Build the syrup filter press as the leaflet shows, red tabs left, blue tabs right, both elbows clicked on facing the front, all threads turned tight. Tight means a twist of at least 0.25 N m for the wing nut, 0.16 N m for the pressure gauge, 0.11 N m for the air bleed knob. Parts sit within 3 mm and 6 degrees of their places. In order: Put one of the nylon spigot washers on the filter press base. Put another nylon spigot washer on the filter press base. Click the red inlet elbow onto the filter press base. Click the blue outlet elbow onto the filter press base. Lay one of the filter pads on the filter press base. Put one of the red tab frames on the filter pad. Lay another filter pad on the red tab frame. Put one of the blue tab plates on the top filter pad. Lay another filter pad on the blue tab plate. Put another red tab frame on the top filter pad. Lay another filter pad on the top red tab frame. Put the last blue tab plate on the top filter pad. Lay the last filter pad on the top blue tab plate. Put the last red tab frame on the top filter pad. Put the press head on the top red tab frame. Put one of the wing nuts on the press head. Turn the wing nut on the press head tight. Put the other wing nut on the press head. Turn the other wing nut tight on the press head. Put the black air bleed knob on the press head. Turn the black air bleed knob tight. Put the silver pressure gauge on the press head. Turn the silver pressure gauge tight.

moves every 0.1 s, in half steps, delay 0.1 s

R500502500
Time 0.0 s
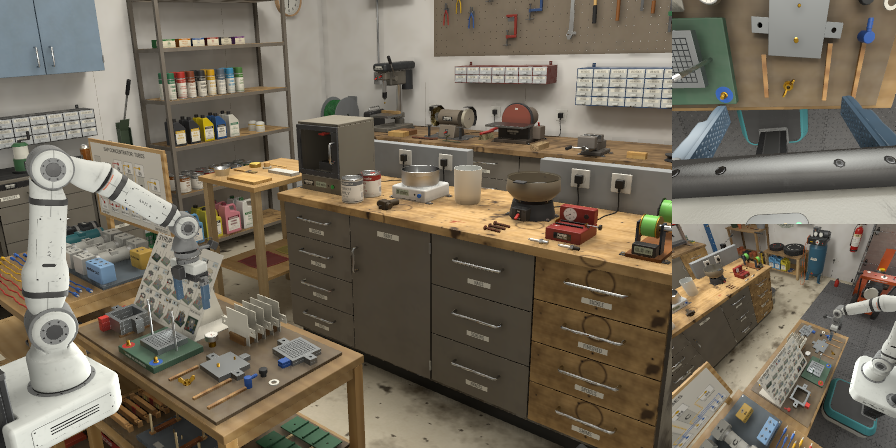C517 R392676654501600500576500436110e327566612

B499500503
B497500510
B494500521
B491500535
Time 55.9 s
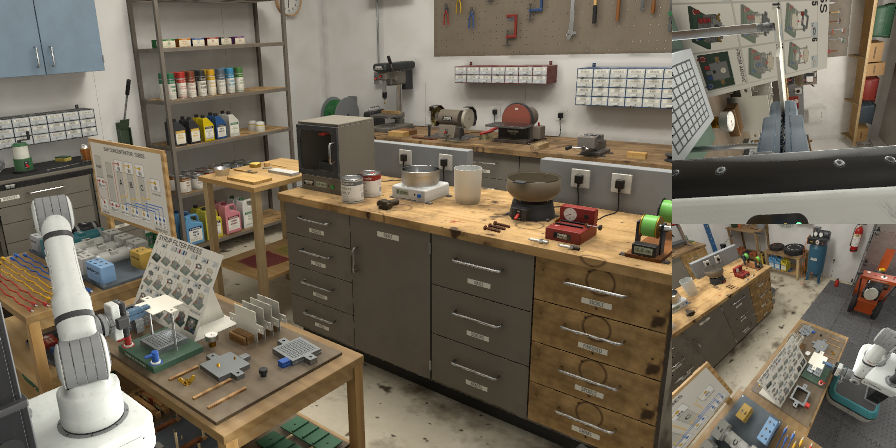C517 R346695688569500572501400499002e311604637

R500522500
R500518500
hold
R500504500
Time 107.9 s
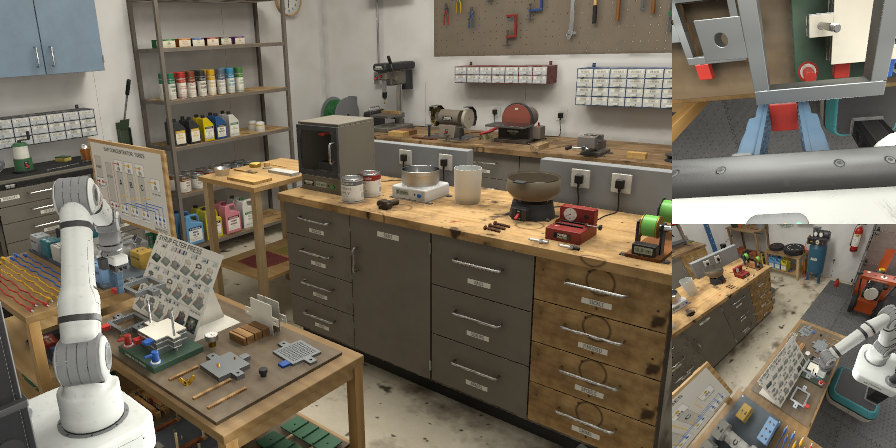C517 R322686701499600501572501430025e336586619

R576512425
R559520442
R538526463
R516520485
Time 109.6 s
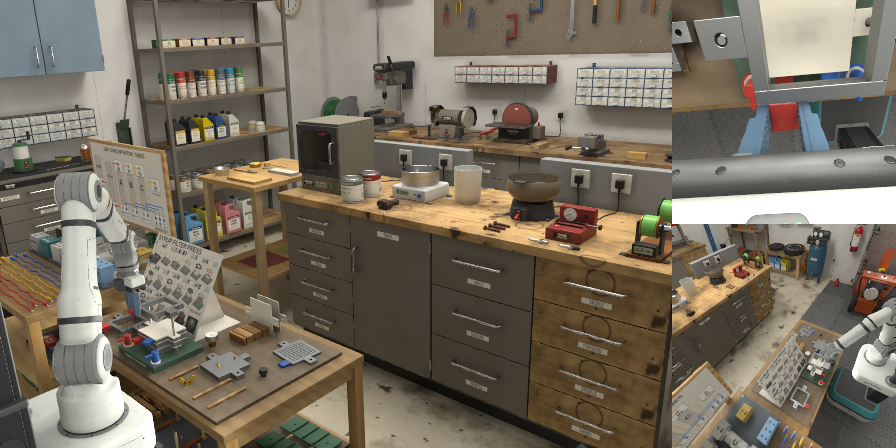C517 R335698688500600501572500430025e341584614

R500504500
hold
hold
R501524498
R501550498
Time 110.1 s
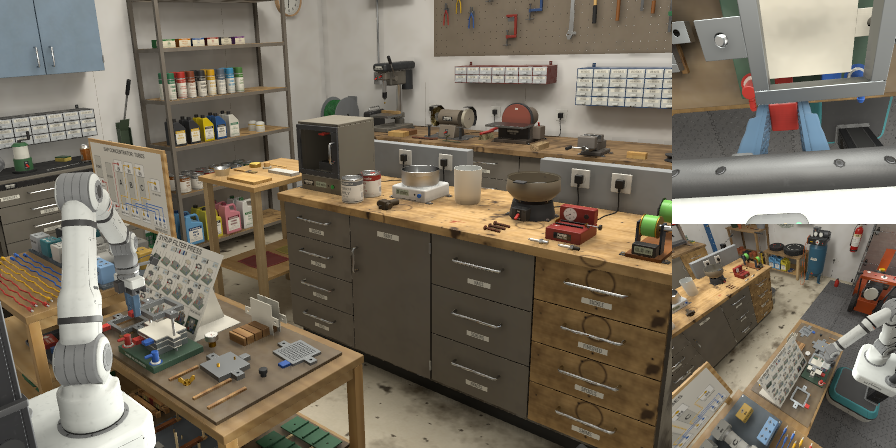C517 R335699688500600501572500430025e341584615

R500568500
R502566501
R501550498
R501530498
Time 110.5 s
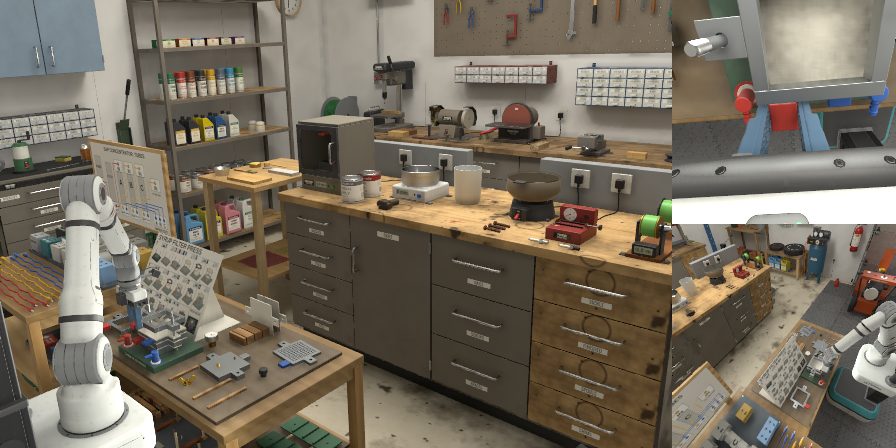C517 R335710688500600501572500430025e340587621

R500512500
hold
hold
R500502500500500500513
hold
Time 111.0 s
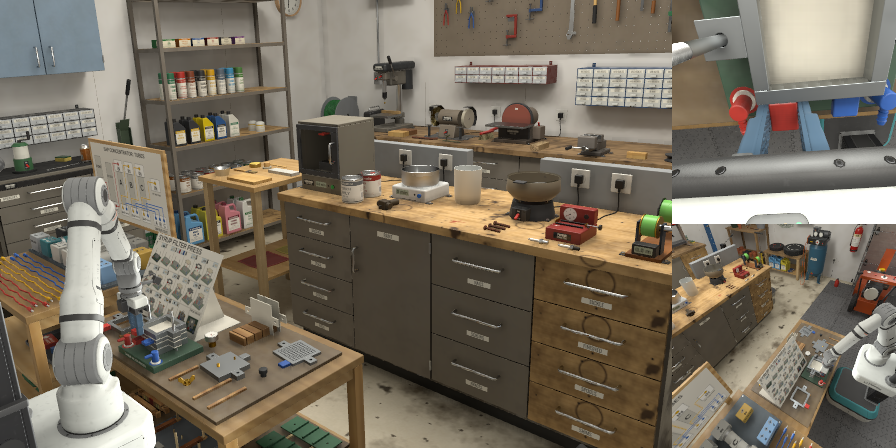C517 R335714688500600501572500430025e340589624

hold
hold
hold
hold
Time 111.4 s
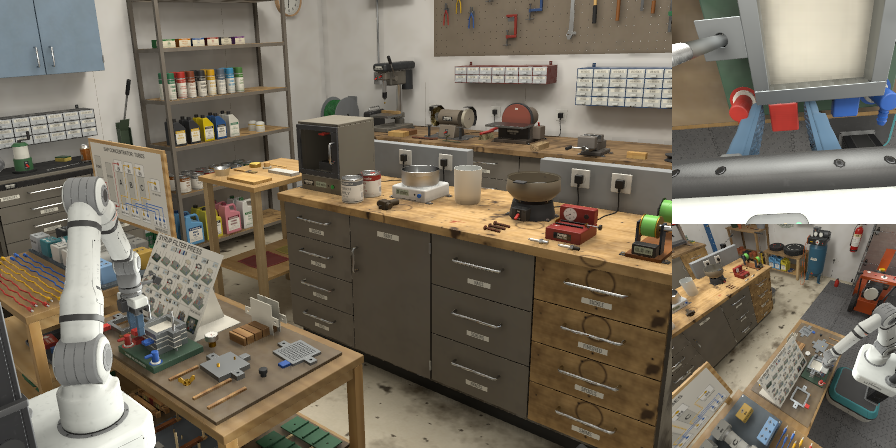C517 R335714688500600501572500430038e340589624

R500490500
R500470500
R510454503500492500500
R528448506500480500500
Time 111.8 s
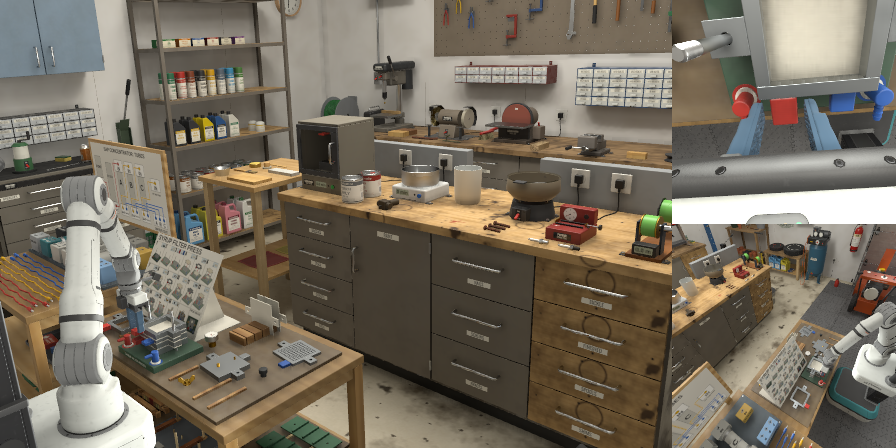C517 R336709688500600501573501432038e340587620

R555460514498466499500
R583480520498456499500
R601494526498448499500
R608498526500446500500
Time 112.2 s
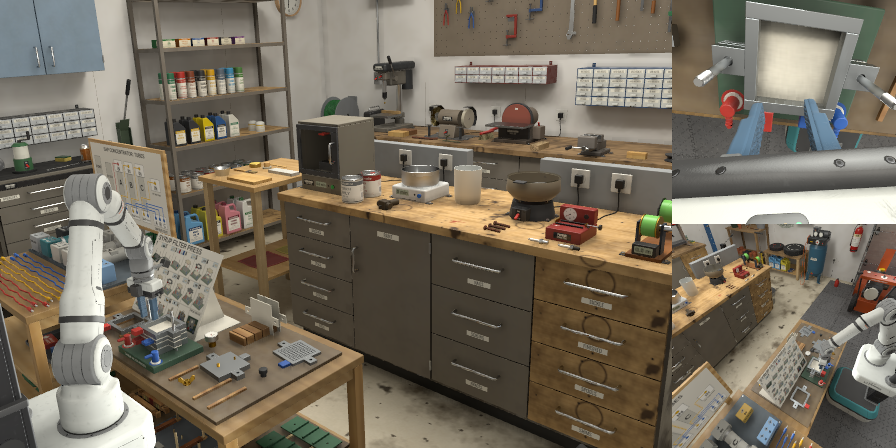C517 R351703691501600501590500456038e347586619

R606498525500446500500
R606498525500446500500
R605498526500446500500
R605498526500446500500
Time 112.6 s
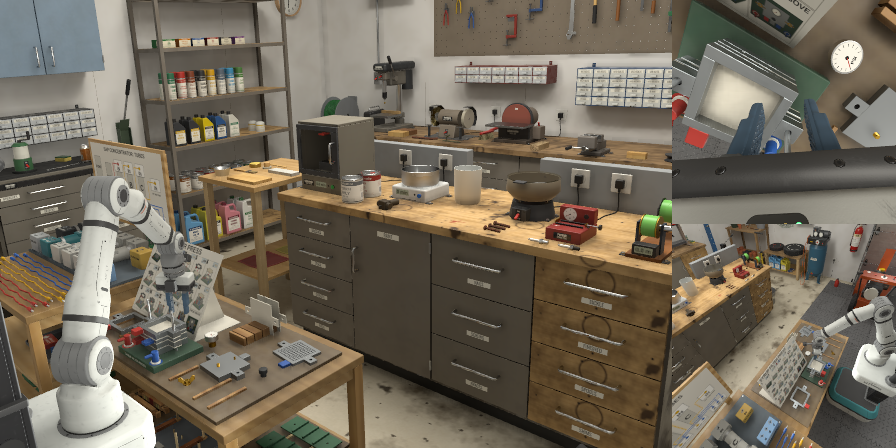C517 R373702696500600501600500493038e356589623

R605498526500446500500
R605498526498446499500
R606496525501446498500
R606498525501444498500
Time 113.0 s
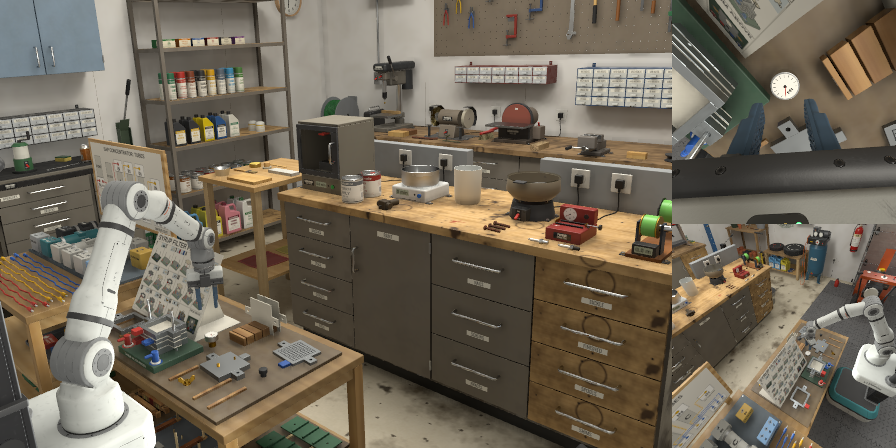C517 R393701701500600500596500527038e364593627

R606498525500444500500
R605498526500446500500
R595498524500454500500
R575498516501464498500
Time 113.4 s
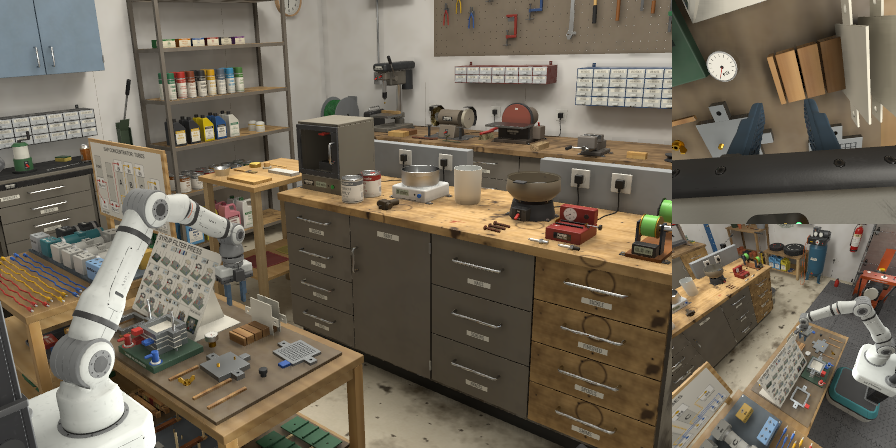C517 R415700706499600500579501561038e375600632

R549500512501478498500
R521500506501490498500
hold
hold
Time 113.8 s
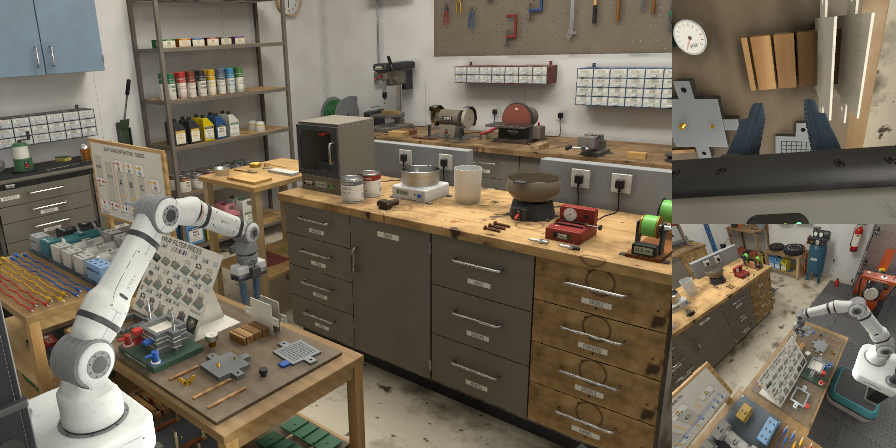C517 R424699708500600500570500572038e380605635

R500502500500500500500
hold
hold
R507504520500500500480
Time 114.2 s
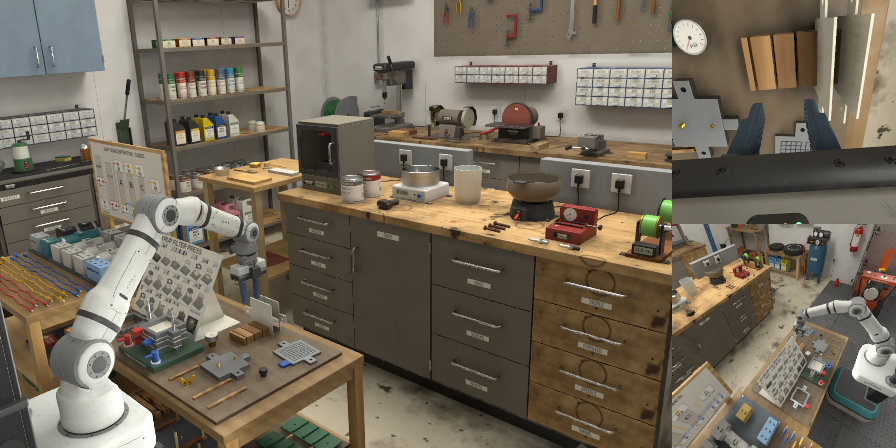C517 R424700708500600500569500572038e380605635

R518508543
R526520562
R528526563
R518538543
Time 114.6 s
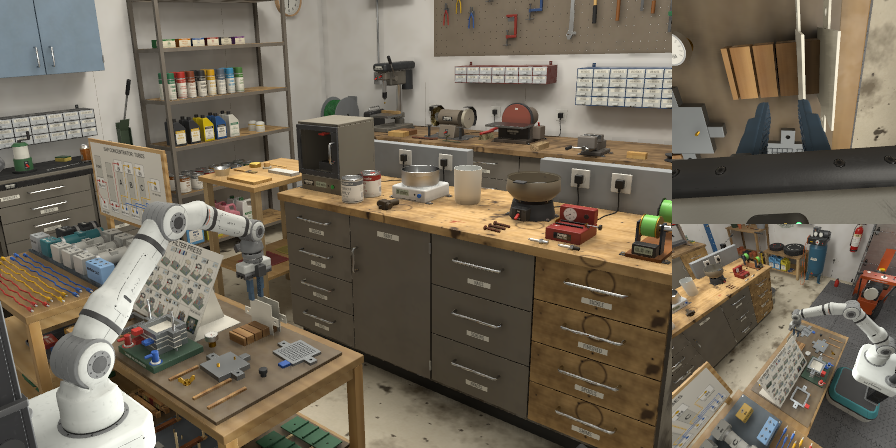C517 R428702719500600500569500572018e384615643

R507548520
R500546503
R500536500
R500522500
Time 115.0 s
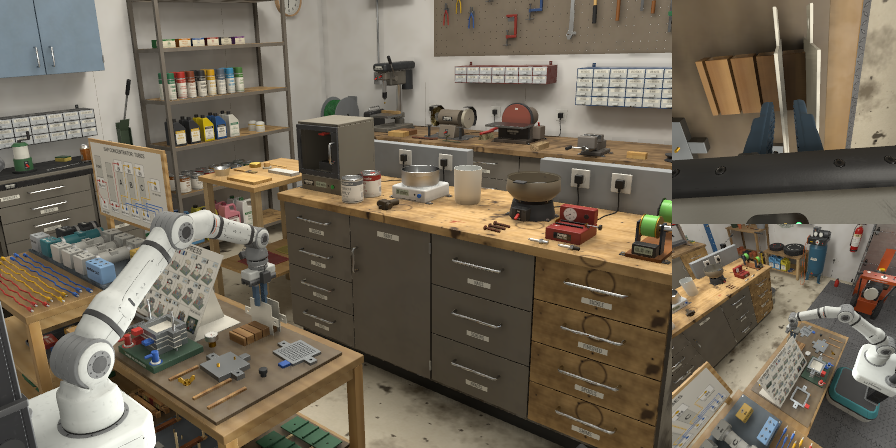C517 R429711721500600500569500572018e386621646

hold
hold
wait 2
R498502499500500500482
hold
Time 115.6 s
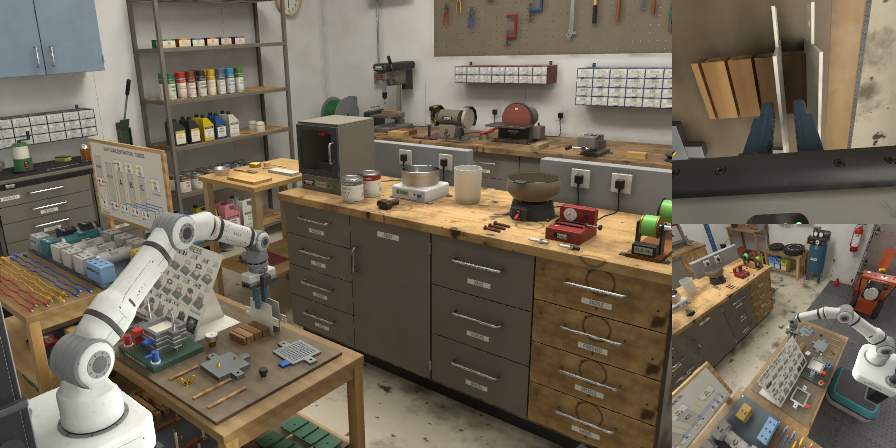C517 R429712721500600500569500572018e386621646

hold
hold
R500498500
R502482501503500500500
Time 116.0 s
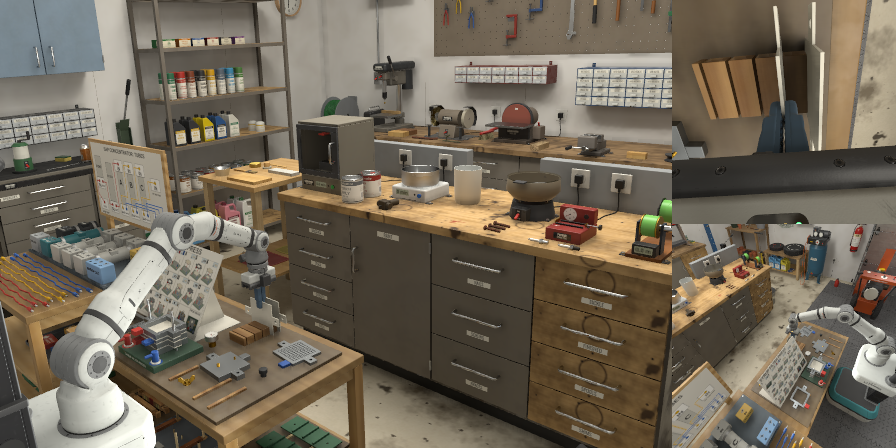C517 R429712721500600500569500572002e386621646

R502464501505500496500
R503450502506500495500
R502446504508500493500
R504446505509500494500
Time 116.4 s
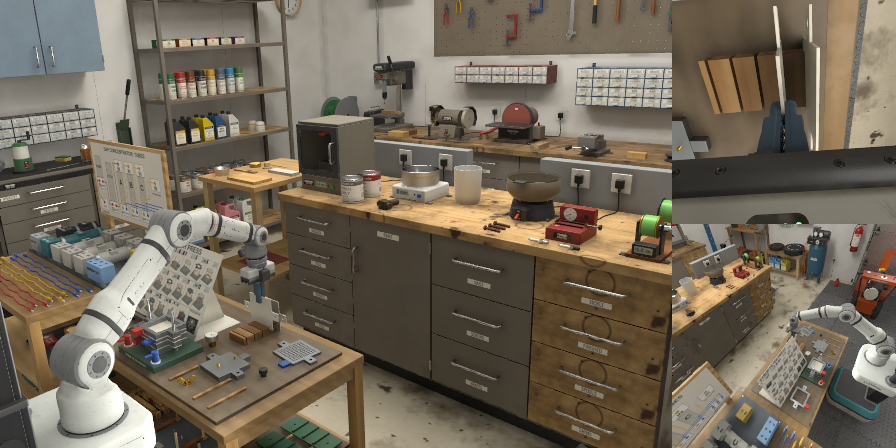C517 R429704721501600502570498572002e384616643

R502446501508502493500
R501448498503506492500
R499448494500512487500
R488450476492520481500
